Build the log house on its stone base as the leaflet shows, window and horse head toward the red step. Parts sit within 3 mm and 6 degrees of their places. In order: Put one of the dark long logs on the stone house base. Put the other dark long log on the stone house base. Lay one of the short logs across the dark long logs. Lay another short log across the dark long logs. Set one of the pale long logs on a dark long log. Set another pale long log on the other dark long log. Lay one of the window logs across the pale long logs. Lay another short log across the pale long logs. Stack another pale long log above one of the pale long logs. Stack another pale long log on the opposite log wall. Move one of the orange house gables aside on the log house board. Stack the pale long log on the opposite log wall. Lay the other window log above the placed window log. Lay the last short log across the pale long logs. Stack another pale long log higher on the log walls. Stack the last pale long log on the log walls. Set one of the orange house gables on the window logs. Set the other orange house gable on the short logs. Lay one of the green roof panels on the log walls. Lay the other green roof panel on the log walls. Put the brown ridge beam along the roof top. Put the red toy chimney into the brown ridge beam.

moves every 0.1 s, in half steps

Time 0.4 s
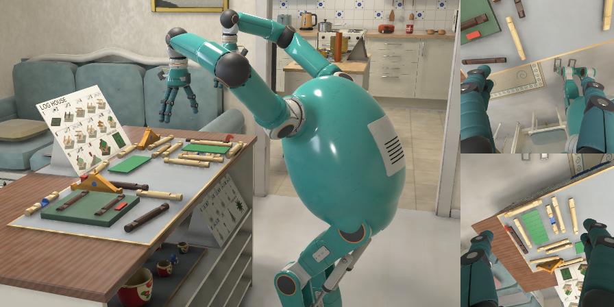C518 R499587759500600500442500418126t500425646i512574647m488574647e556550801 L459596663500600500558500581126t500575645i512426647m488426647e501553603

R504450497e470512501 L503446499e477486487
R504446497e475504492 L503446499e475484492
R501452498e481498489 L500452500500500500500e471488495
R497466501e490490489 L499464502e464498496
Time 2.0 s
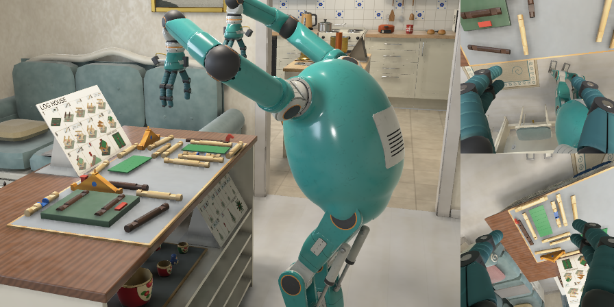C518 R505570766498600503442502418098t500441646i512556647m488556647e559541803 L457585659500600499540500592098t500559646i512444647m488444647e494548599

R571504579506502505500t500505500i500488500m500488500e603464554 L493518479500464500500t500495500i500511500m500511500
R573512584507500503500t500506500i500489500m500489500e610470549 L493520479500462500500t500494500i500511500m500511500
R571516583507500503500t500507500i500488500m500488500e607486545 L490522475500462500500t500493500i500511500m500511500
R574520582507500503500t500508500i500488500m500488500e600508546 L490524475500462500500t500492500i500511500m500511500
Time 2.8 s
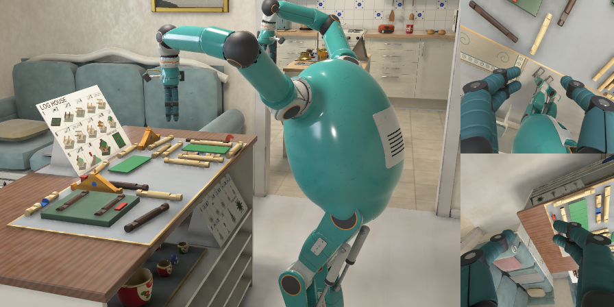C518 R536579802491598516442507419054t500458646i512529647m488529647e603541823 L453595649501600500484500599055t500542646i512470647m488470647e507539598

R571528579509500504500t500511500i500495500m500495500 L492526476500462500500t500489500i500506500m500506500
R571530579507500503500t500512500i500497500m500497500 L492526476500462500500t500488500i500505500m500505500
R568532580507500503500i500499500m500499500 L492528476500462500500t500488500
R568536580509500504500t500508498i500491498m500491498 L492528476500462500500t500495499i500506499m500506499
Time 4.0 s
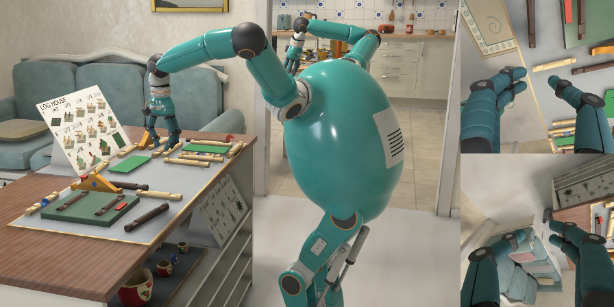C518 R565596834485595527441513420034t500474645i512525647m488525647e646556819 L448615633500600500416500554030t500525646i512477647m488477647e511534600

L478574445500484500500
L477584438
L477586438
L477588438
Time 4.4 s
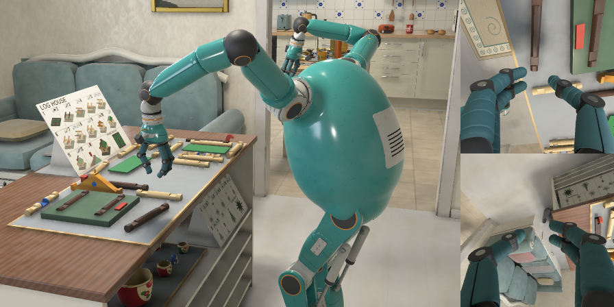C518 R564596834485595527441513420034t500474645i512525647m488525647e646556819 L443633619501600500413500549030t500525646i512477647m488477647e506538599

L477588442
L481578451
L487566463
L492550476
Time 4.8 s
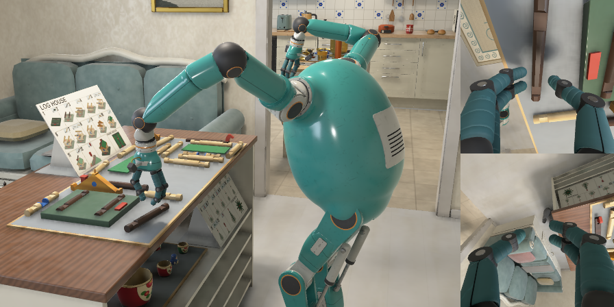C518 R564596834485595527441513420034t500474645i512525647m488525647e646556819 L439649609501600500413501550030t500525646i512477647m488477647e499546598

L494532488
L498516495
hold
hold
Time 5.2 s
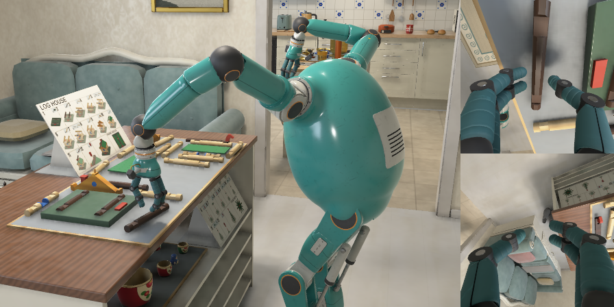C518 R564596834485595527441513420034t500474645i512525647m488525647e646556819 L439652608500600500413500550030t500525646i512477647m488477647e497548598

L497514496
L493528492499500502500
L495538493
L496536498
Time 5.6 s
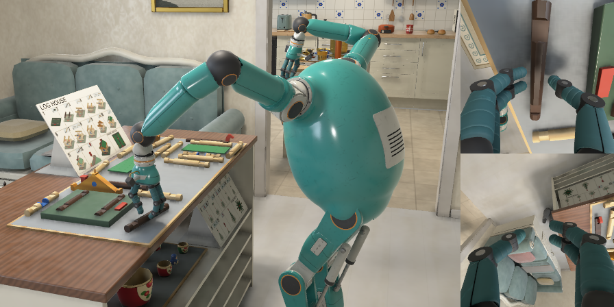C518 R564596834485595527441513420034t500474645i512525647m488525647e646556819 L438658607500600500413500550030t500525646i512477647m488477647e495551597

L500528500
L500516500
L500508500
hold
Li500499500m500499500
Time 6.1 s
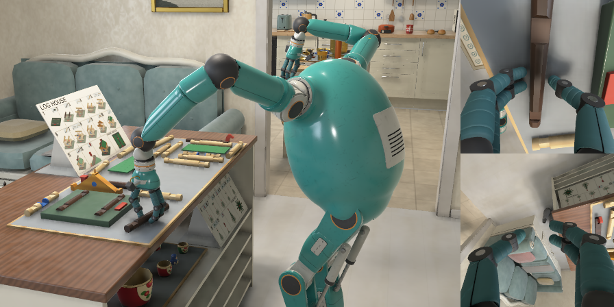C518 R565596834485595527441513420034t500474645i512525647m488525647e646556819 L438661607500600499413500550030t500525646i512477647m488477647e493553597

hold
L500504500
L500498500
L500494500
L500494500
hold
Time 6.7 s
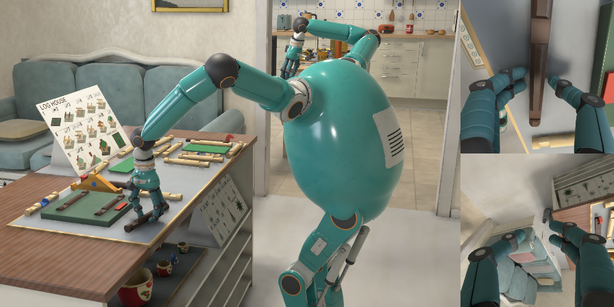C518 R564596834485595527441513420034t500474645i512525647m488525647e646556819 L438660607500600500413500550031t500525646i512476647m488476647e493553597

hold
hold
Lt500495500i500505500m500505500
hold
Lt500495500i500505500m500505500
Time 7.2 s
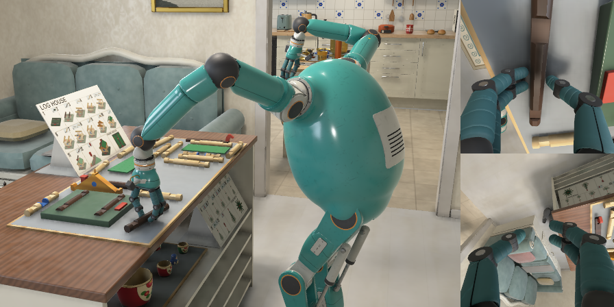C518 R564596834485595527441513420034t500474645i512525647m488525647e646556819 L438660607500600500413500550023t500521646i512480647m488480647e493553597

Lt500495500i500505500m500505500
Lt500495500i500505500m500505500
Lt500499500i500505500m500505500
Lt500497499i500502499m500502499
Lt500493497i500505498m500505498
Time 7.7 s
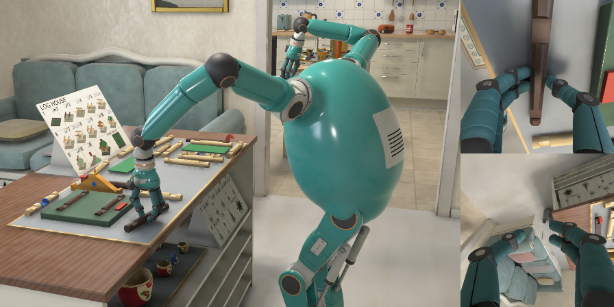C518 R564596834485595527441513420034t500474645i512525647m488525647e646556819 L438660607500600500413500550019t500519646i512483647m488483647e493553597

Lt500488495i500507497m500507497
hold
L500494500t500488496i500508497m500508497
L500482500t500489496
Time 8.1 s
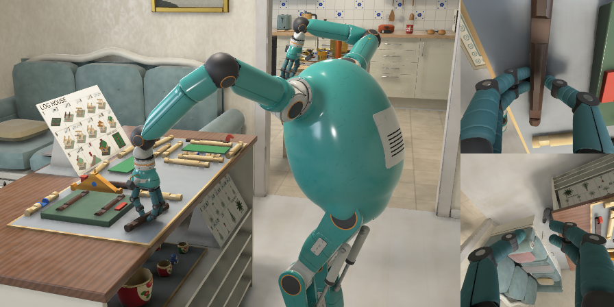C518 R564596834485595527441513420034t500474645i512525647m488525647e646556819 L438659607500600500413500550017t500517645i512483647m488483647e493553597

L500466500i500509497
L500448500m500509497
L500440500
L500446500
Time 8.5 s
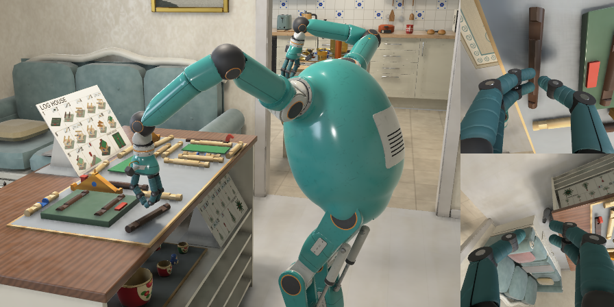C518 R564596834485595527441513420034t500474645i512525647m488525647e646556819 L438648607499600500413500550001t500508642i512490644m488490644e497547598

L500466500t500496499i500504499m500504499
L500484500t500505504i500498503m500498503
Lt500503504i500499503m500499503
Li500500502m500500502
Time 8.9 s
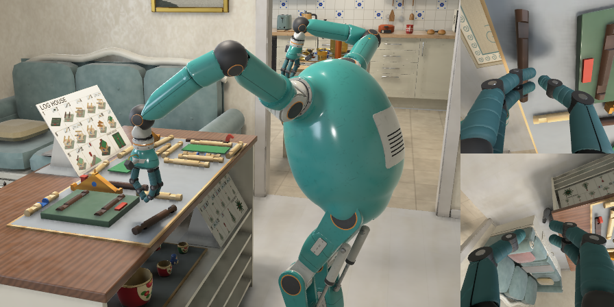C518 R564596834485595527441513420034t500474645i512525647m488525647e646556819 L438645607500600500413500550003t500510645i512490647m488490646e499545598

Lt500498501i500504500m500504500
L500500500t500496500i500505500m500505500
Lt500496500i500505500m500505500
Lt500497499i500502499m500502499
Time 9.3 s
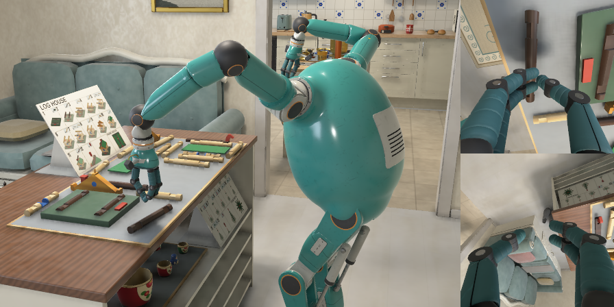C518 R564596834485595527441513420034t500474645i512525647m488525647e646556819 L438645607500600500413500550000t500507645i512495647m488495647e499545598

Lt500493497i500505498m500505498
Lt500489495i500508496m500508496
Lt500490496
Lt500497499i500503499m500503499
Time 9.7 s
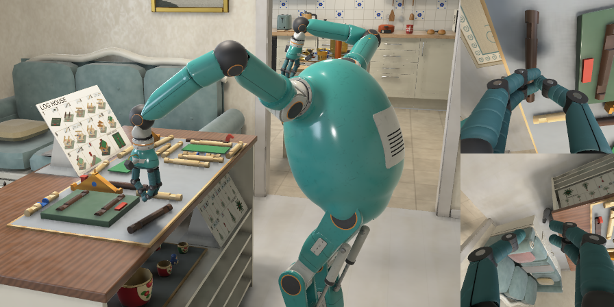C518 R564596834485595527441513420034t500474645i512525647m488525647e646556819 L438645607500600500413500550000t500503644i512497646m488496645e499545598

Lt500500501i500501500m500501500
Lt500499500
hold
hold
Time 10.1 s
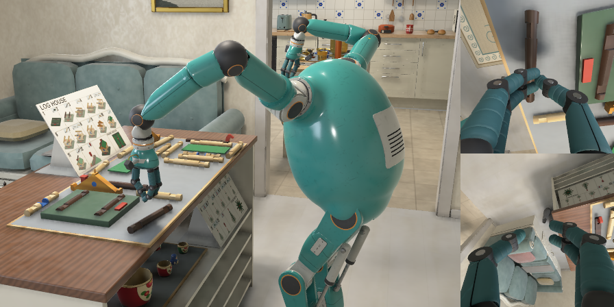C518 R564596834485595527441513420034t500474645i512525647m488525647e646556819 L438645607500600500413500550000t500505645i512496646m488496646e499545598

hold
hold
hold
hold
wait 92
